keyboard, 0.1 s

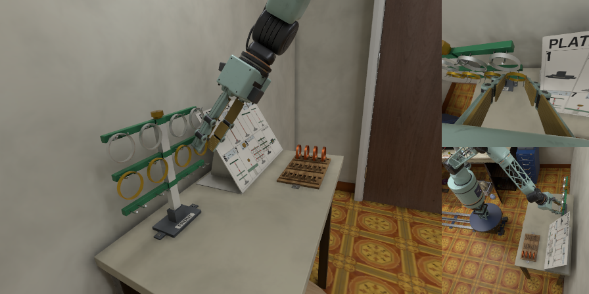R -62 206 644, -60 80 3, 50 34 80, 59. Camera 404, -3 33 94, 99 10 0

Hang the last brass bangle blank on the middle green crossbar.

> f1 z10
